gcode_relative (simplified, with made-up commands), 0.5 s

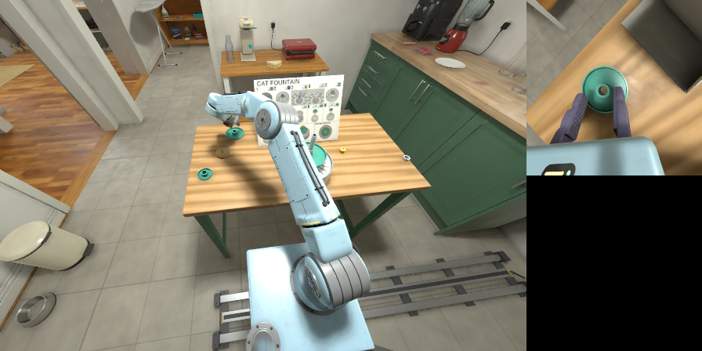R 766 214 945, 48 -31 -82, -53 -85 1, 40. Base. Camera 14 175 1491, 60 -7 -80, -12 -99 0

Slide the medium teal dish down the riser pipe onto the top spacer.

G91 G1 X6.1 Y4.9 Z-31.5 A-0.1 B0.1 C2.0 S39.9
